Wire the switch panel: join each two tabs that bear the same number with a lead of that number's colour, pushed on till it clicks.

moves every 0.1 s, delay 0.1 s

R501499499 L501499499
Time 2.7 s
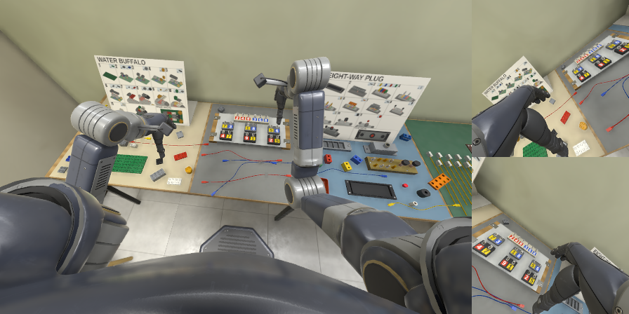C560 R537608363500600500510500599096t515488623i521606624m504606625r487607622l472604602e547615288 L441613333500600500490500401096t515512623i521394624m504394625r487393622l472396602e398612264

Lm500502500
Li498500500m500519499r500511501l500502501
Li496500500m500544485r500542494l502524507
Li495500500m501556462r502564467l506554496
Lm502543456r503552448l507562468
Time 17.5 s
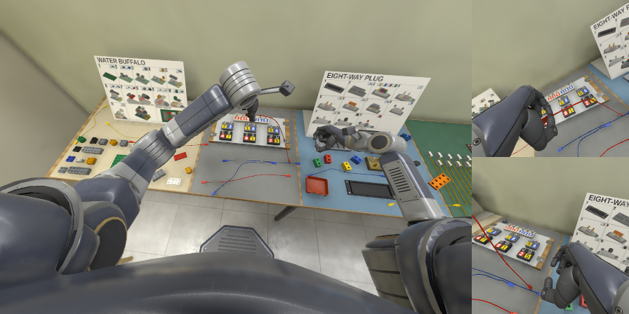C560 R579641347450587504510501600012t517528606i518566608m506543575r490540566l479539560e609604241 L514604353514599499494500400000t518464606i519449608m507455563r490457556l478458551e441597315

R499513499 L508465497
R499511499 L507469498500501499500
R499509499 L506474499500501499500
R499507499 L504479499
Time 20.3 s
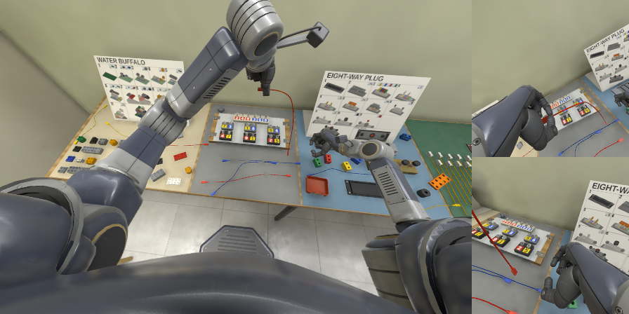C560 R579651347450587504510501599012t517528606i518566608m506543575r490540566l479539560e606607240 L521580352517598498490500400000t518464607i519448608m507455563r490457556l478458551e451582323

hold
hold
hold
hold
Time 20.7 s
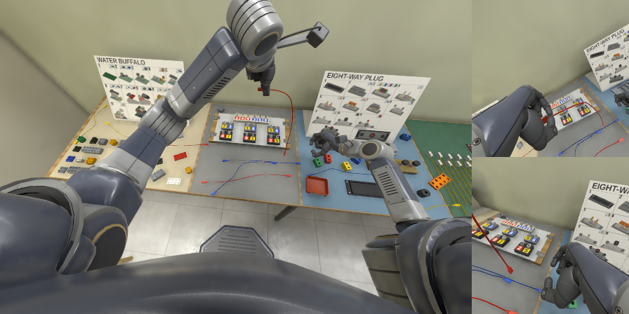C560 R579651347450587504510501599012t517528606i518566608m506543575r490540566l479539560e606607240 L521580352517598498490500400000t518464607i519448608m507455563r490457556l478458551e451582323

hold
hold
hold
hold
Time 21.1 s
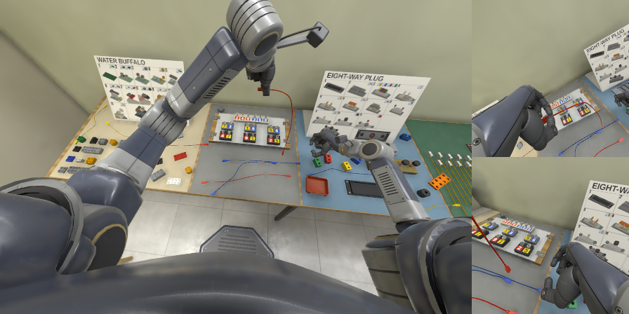C560 R579651347450587504510501599012t517528606i518566608m506543575r490540566l479539560e606607240 L521580352517598498490500400000t518464607i519448608m507455563r490457556l478458551e451582323

hold
hold
hold
hold
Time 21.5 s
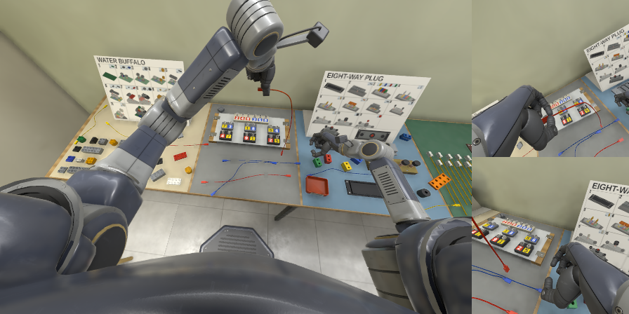C560 R579651347450587504510501599012t517528606i518566608m506543575r490540566l479539560e606607240 L521580352517598498490500400000t518464607i519448608m507455563r490457556l478458551e451582323

hold
hold
hold
hold
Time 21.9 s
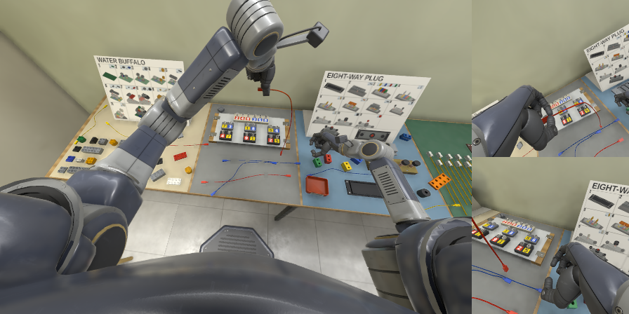C560 R579651347450587504510501599012t517528606i518566608m506543575r490540566l479539560e606607240 L521580352517598498490500400000t518464607i519448608m507455563r490457556l478458551e451582323

hold
hold
hold
hold
